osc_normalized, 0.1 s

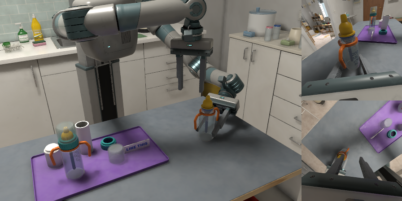R 698 -110 213, 1 1 -100, -91 -42 -1, 62. L 735 -60 32, 16 -90 -41, -98 -18 0, 57. Base. Camera 1229 -752 563, -68 59 -43, 67 74 -4

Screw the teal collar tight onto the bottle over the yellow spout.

[-0.082, -0.109, -0.036, 0.000, 0.000, 0.000, -0.01, 0.000, 0.000, 0.000, 0.000, 0.000, 0.000, 0.17, 0.000, 0.000, 0.000]
